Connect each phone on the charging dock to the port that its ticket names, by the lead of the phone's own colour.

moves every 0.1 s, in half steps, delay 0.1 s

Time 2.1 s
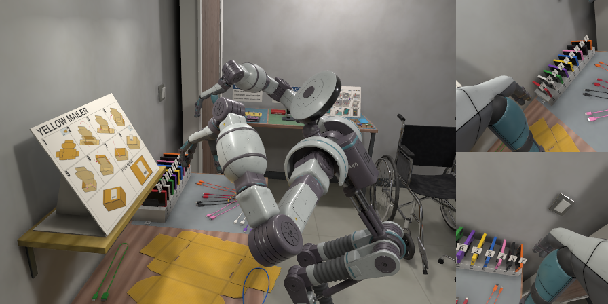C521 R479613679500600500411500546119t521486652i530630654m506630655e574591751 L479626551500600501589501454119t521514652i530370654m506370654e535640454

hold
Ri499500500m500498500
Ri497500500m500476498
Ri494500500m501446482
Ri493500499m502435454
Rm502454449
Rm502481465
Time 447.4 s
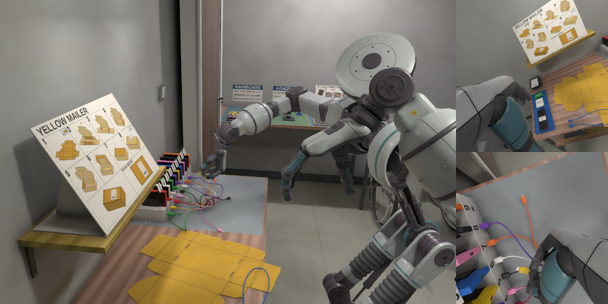C521 R472682649426550456543586526000t524550633i528564636m509556578e594596715 L552588427499600500600501510119t521514652i530370654m506370654e648606376

R481506495479472517500i505476482
R482508496478472516500
R481508495478472516500
R481508495478474516500t505525483
R481508495478474516500
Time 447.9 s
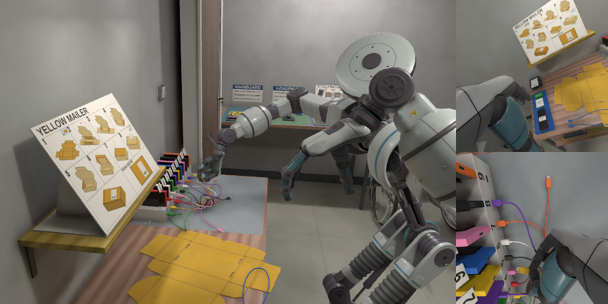C521 R467683646434530430524595518000t524550634i528564636m509556578e597599715 L552588427499600500600501510119t521514652i530370654m506370654e648606376

R481508495479472517500e479506494
R479508494479472517500t505524484i505477482
R479506494479472517500t504522486i504479484
R481508495478472516500t503518489i503482488m500501499
R479508494478474516500t504520488i504481487
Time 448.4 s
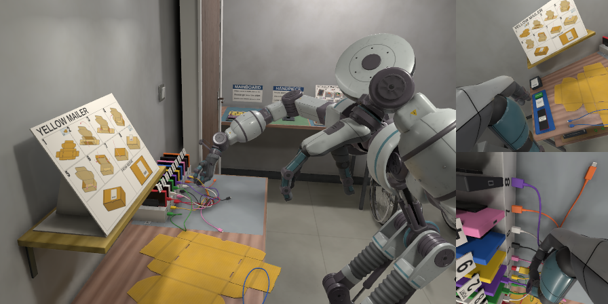C521 R463684644449509414510599505000t524550634i528564636m509556578e590602713 L552587427499600500600501510119t521514652i530370654m506370654e648606376

R479508494480476515500t504522486i504479484
R479508494486482512500t505524484i505477482m500499501
R480508497491488508500
R483506499495494503500t504521487i504480486m500500499
R489504501t503517490i503484489m500501497
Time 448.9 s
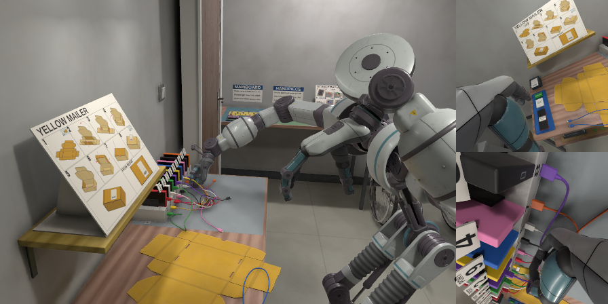C521 R458685642467490406499600490000t524550634i528564636m509556578e580609708 L552588427499600500600501510119t521514652i530370654m506370654e648606376

Rt503513493i503487492m500501498
R497500500i502488492m500500501
hold
Rt503513493
hold
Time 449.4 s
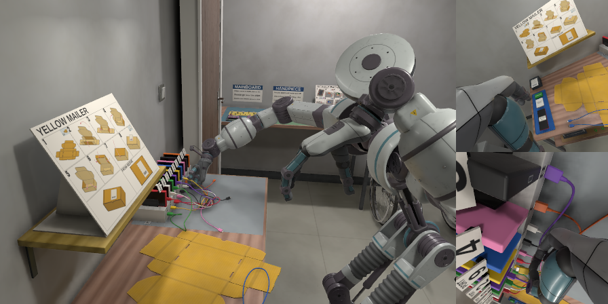C521 R457686643467490406499599490000t524549634i529565636m509556577e578610707 L552588427499600500600501510119t521514652i530370654m506370654e648606376

hold
R501498498496502499500
R500498497488504499500
R500498497479508494500m500500501
R501500496472510491500
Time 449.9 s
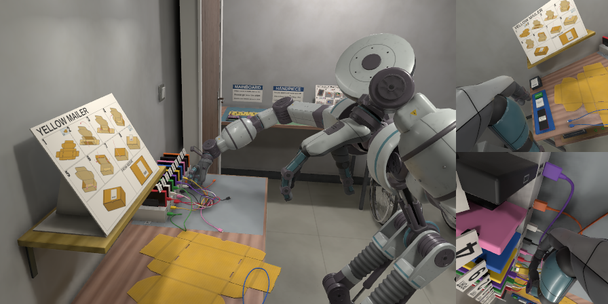C521 R457685642466487407500599486000t524549634i529565636m509556578e578610707 L552588427499600500600501510119t521514652i530370654m506370654e648606376

R502498494470510489500
R501498496469510491500t502514492i502486491
R501496496469512491500t502513493i502487492
R501500496469512491500t502514492i502486491e500514497
R501498496470512489500
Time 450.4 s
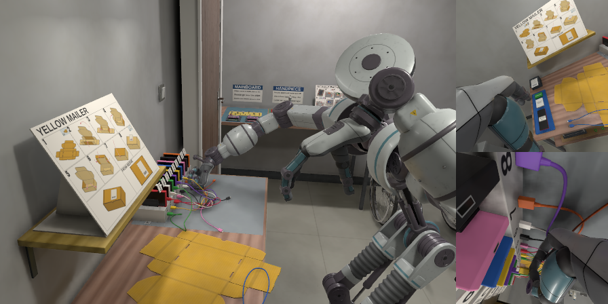C521 R457684641455468417506592461000t523549634i528565636m509556579e579616707 L552588427499600500600501510119t521514652i530370654m506370654e648606376

R501496496472510491500t503516491i503485490
R502498497478508493500t502513492i502487491
R501500498485506496500
hold
Rt502513493
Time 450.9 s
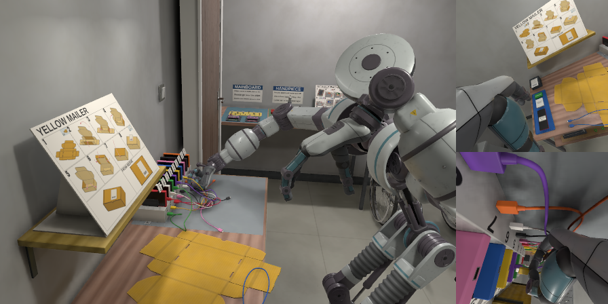C521 R457682641446455430508581442000t524549634i529564636m509556579e579619706 L552587427499600500600501510119t521514652i530370654m506370654e648606376

hold
hold
hold
hold
hold
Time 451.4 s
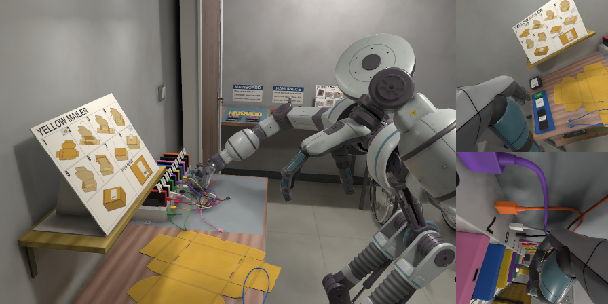C521 R457682641446454430508581442000t524549634i529564636m509556579e579619706 L552588427499600500600501510119t521514652i530370654m506370654e648606376

R496500499497498498500
R493500499494496495500
R487500500492494494500
R487500500492496494500
R487500500494498498500
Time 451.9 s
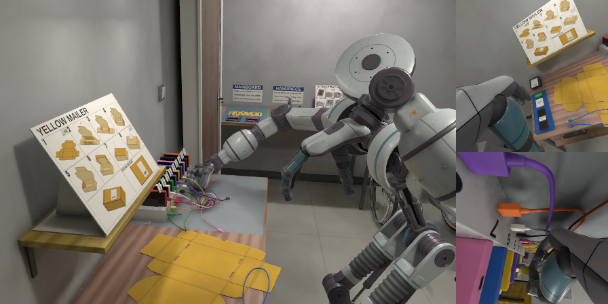C521 R455682641446454430513578439000t524549634i529564636m509556579e577620705 L552588427499600500600501510119t521514652i530370654m506370654e648606376

R490500503
R490500503
R493500502
R493500502
R493500505502500501500t502514492i502486491
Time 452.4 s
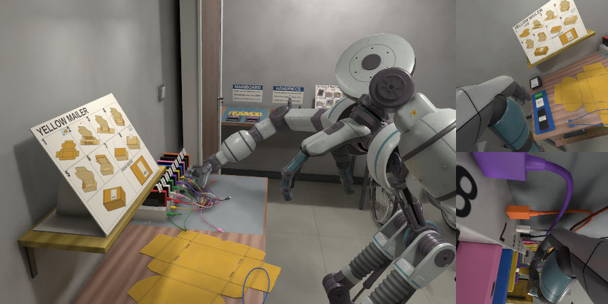C521 R453682642446453430513577437000t524549634i529565636m509556579e575621703 L553588427499600500600501510119t521514652i530370654m506370654e648606376

R494502508t502517490i502484489
R493502509500500503500t503519488i503482487
R494502508t504521487i504480485
R492500507t505524485i505478483
R492500507t505526483i505476481
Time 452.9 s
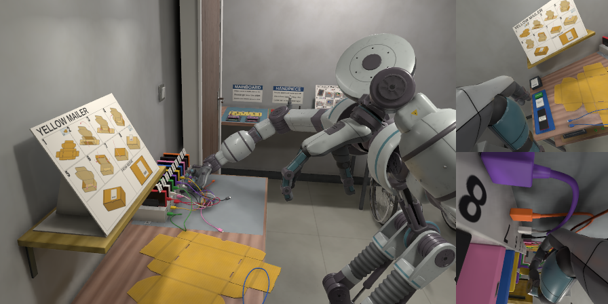C521 R453683642447452430513577438000t524550634i528565636m509556579e574622703 L553587427499600500600501510119t521514652i530370654m506370654e648606376

hold
hold
hold
R493500505
R495500503502502504500
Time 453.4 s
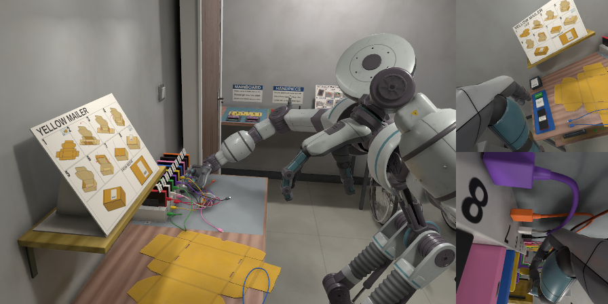C521 R453683643447452430513577438000t523550634i528565636m509556579e574622703 L553587427499600500600501510119t521514652i530370654m506370654e648606376

R495500503502504504500
R493500505502504504500
R492500507502504504500
R489500507500504503500
R489500507500504503500
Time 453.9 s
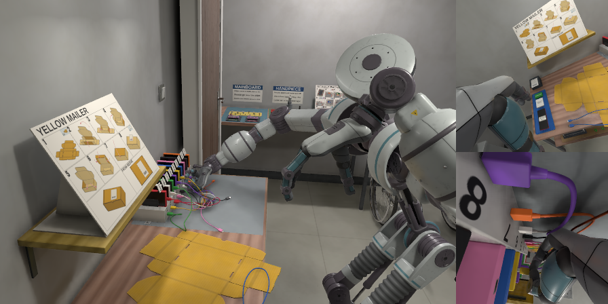C521 R453683643447452431510578438000t523550634i528565636m509556579e575622703 L553587427499600500600501510119t521514652i530370654m506370654e648606376

hold
hold
hold
R488498506
R487498507
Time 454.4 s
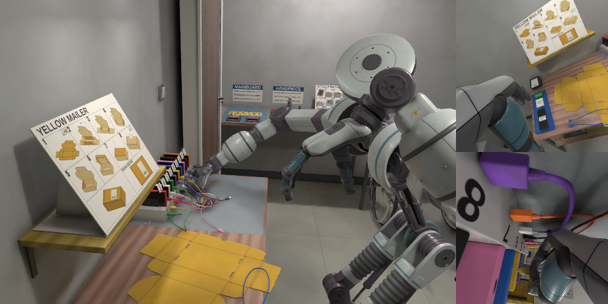C521 R452683643446451431508578438000t523550634i528565636m509556579e575622703 L553587427499600500600501510119t521514652i530370654m506370654e648606376

R482498506
R478498508
R479500507
R482500506
R482498506
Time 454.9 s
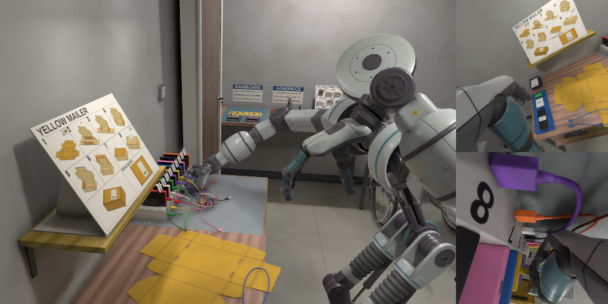C521 R451683643446451431508578438000t523551634i528565636m509556579e574623703 L553587427499600500600501510119t521514652i530370654m506370654e648606376

hold
hold
R483498505t505522485i505478483m500499501
R485498506t503509492i503491491m500499506
R489498504t501494498i499506498m500498510
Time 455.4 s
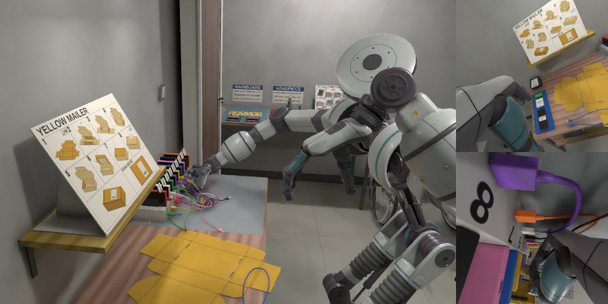C521 R451683643446451431508578438000t523551634i528565636m509556579e574623703 L553587427499600500600501510119t521514652i530370654m506370654e648606376

R492500504t500489500i498511500m500500507
R495504503t499488502i495511500m500500508
R503504500t501488503i496509500m500500506
R504498501t502490503i497505500
R504498501t502494502i498503500
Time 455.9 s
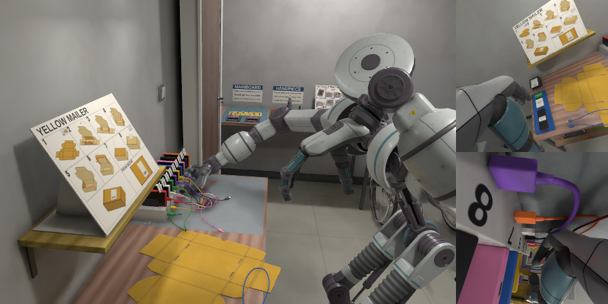C521 R451683643446451432508578438009t524538633i526579635m509554593e575623703 L552588427499600500600501510119t521514652i530370654m506370654e648606376

R507500508503496500500t500502500i498501500
R508500519508492499500i498500500
R514494531514486498500t500504499i499498500
R520484536520482498500e499466507
R528466532524478496500t500501500i499497500
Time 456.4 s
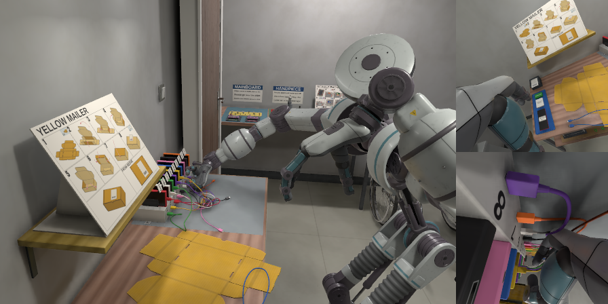C521 R454683647450457425513582444008t524539633i526580635m509554593e575621704 L552588427499600500600501510119t521514652i530370654m506370654e648606376

R539450518525476497500i500498500
R558448494527476498500i500498500
R572456473526476500500
R584462457526476500500
R591466449527476501500
